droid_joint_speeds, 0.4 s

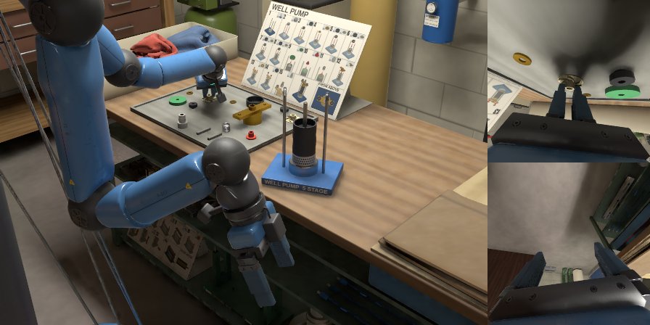R joints 54 -7 133 2 -105 -5, 293 -495 134, 24 -27 -93, 75 66 0, 94. L joints 16 31 56 -38 -66 67, 630 511 36, 18 65 -74, -96 27 0, 17. Torso joints 686. Base. Camera -105 -1170 794, 40 78 -49, 89 -46 -2

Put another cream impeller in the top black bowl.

[0.00, 0.00, 0.00, 0.00, 0.00, 0.00, 0.00, -0.06, -0.10, 0.45, 0.07, -0.30, -0.20, 0.86, 0.000, 0.000, 0.000, 0.000]
